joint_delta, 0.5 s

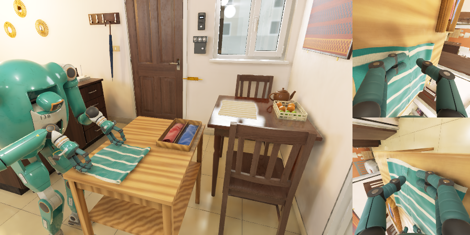R joints 36 39 -54 127 -5 -88 -110, 443 -125 801, 74 0 -68, -68 -1 -74, 20, tips 0 -20 145, 12 18 147, -12 18 147. L joints 14 9 -24 123 -16 -77 -151, 464 131 800, 75 0 -66, 66 0 75, 20, tips 0 19 145, 12 -18 147, -12 -18 147. Torso joints 461. Base. Camera 1076 -694 1356, -29 87 -39, 95 31 -1

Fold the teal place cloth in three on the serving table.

R548466572490706390447501t500500500i500500500m500500500 L598497534495612271482501t500500500i500500500m500500500 B500500500
